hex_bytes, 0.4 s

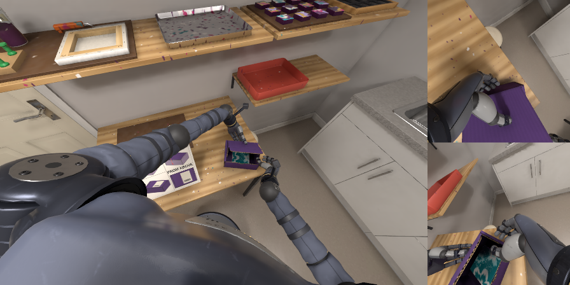R 239 655 311, -33 51 79, 94 26 22, 23, tips 15 28 124, 22 66 125, 5 66 125, -12 66 121, -27 68 109. L 175 698 446, 50 56 -66, -7 -74 -67, 79, tips 15 0 124, 21 -94 125, 4 -94 125, -13 -95 121, -28 -96 107. Base. Head 22 58. Camera 795, 0 85 53, 100 0 0

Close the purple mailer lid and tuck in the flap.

72D6E85218A762E5B8C388008008008008008008008008008008008008008008008008008008008008002E2800800800800800800800800800800800800800800800800800800800800
